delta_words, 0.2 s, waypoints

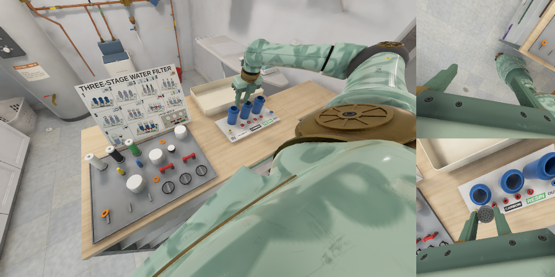R 152 402 527, -4 99 9, 94 1 34, 32. L -527 242 -196, 0 100 0, 73 0 69, 110. Base. Head -43 52. Camera 576, 0 79 61, 100 0 0

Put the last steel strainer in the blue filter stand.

R right 78 up 4 away 59 tipaway 1 cw 2 close 5 L right 0 B500500500 E500500
